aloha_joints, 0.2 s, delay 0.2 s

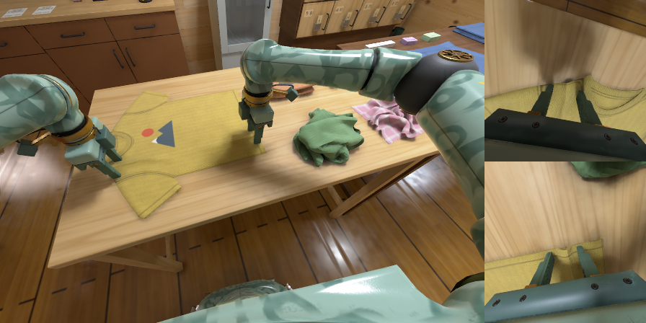R joints 101 28 -92 90 119 -103 -2, 563 -119 14, 0 1 -100, -99 -12 0, 44. L joints 85 53 -71 106 117 -116 7, 519 271 14, 1 -1 -100, 99 13 1, 45. Torso joints 191. Base. Head -11 56. Camera 204 -13 411, 55 -11 -83, -19 -98 0
[1.482, 0.933, -1.247, 1.858, 2.050, -2.023, 0.114, 0.41, 1.766, 0.487, -1.605, 1.570, 2.076, -1.803, -0.041, 0.40, 0.191, 0.000, 0.000, 0.000, -0.190, 0.973]

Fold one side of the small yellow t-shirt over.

[1.476, 0.935, -1.247, 1.861, 2.043, -2.017, 0.111, 0.35, 1.758, 0.486, -1.605, 1.565, 2.070, -1.799, -0.048, 0.35, 0.190, 0.000, 0.000, 0.000, -0.190, 0.973]
